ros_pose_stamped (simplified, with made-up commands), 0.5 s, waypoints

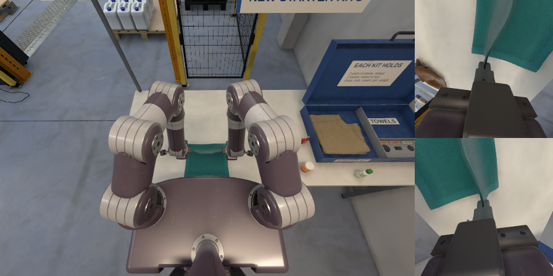R 379 -120 902, 36 0 -93, 93 0 36, 2. L 386 125 901, 37 -1 -93, -93 0 -37, 3. Base. Head 0 62. Camera 21 0 1754, 46 0 -89, 0 -100 0
right_pose: {position: {x: 0.3792, y: -0.1203, z: 0.9017}, orientation: {x: 0.695, y: 0.696, z: 0.128, w: 0.128}}
right_gripper: {position: 0.0024}
left_pose: {position: {x: 0.3859, y: 0.1252, z: 0.9009}, orientation: {x: -0.693, y: 0.696, z: -0.136, w: 0.131}}
left_gripper: {position: 0.0025}
base: {forward: 0.0000, left: 0.0000, turn_left: 0.000}
head: {pan: -0.001, tilt: 1.084}

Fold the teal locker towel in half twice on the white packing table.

right_pose: {position: {x: 0.3694, y: -0.1204, z: 0.9059}, orientation: {x: 0.694, y: 0.695, z: 0.133, w: 0.133}}
right_gripper: {position: 0.0000}
left_pose: {position: {x: 0.3766, y: 0.1252, z: 0.9050}, orientation: {x: -0.692, y: 0.695, z: -0.141, w: 0.136}}
left_gripper: {position: 0.0000}
base: {forward: -0.0990, left: 0.0000, turn_left: 0.000}
